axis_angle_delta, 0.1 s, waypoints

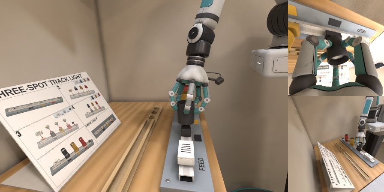R 382 259 126, 14 30 -94, 38 86 33, 53, tips 0 -31 143, 31 -7 144, 21 30 146, -22 29 146, -31 -7 144. Base. Camera 268 786 318, 45 -86 -25, -89 -44 -8

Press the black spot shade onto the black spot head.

rotation: 0.20 -0.66 -0.72 0.8; gripper: 4.2; thumb: 0.0 -0.1 0.0; index: 0.0 0.0 0.1; middle: 0.0 0.0 0.1; ring: 0.0 0.0 0.1; little: 0.1 0.0 0.0
base: -0.1 0.0 0.0
